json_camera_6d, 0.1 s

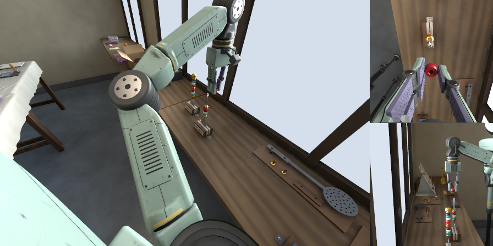R 123 -146 551, 1 74 67, 88 -32 34, 21. Base. Camera 1337, 0 -73 -68
{"arm": {"position": [0.123, -0.146, 0.551], "rotation": [-0.472, -0.590, 0.655, 0.882, -0.322, 0.344], "gripper": 0.021}, "base": [0.000, 0.000, 0.000]}

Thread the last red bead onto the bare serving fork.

{"arm": {"position": [0.106, -0.161, 0.571], "rotation": [-0.472, -0.598, 0.648, 0.882, -0.322, 0.345], "gripper": 0.012}, "base": [0.000, 0.000, 0.000]}
